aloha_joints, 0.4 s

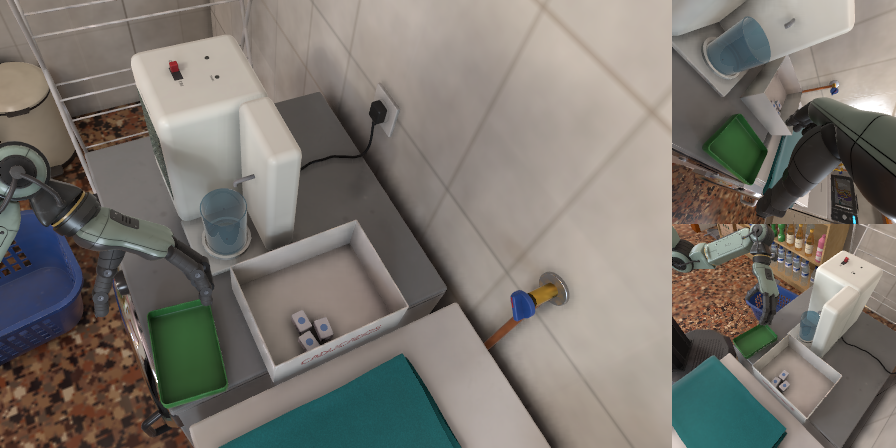R joints 6 20 96 -49 -104 19, 551 -210 165, -47 -30 -83, 58 -81 -3, 115, tips 19 -18 145, 27 131 147, 5 130 148, -16 131 143. Torso joints 765. Camera 301 -485 917, 54 6 -84, 31 -94 13
[0.102, 0.343, 1.670, -0.854, -1.822, 0.332, 1.00, 0.019, -0.018, 0.145, 0.027, 0.131, 0.147, 0.005, 0.130, 0.148, -0.016, 0.131, 0.143, 0.765]

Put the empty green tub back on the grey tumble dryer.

done
